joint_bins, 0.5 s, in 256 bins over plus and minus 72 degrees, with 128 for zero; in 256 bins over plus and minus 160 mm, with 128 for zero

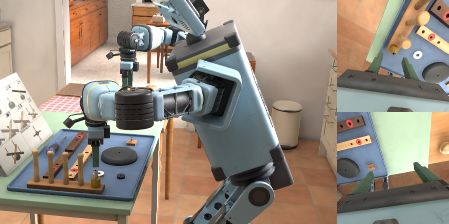R joints 132 66 -98 125 -80 92 -121, 399 -296 203, 0 0 -100, 0 -100 0, 110. L joints 129 63 -110 127 89 -80 -102, 397 281 122, 1 0 -100, 26 -97 0, 52. Torso joints 421. Base. Camera 46 1662 759, 8 -95 -32, -99 -10 4

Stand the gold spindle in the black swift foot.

128 128 128 128 128 128 128 255 114 125 124 124 114 138 131 121 128 128 128 128
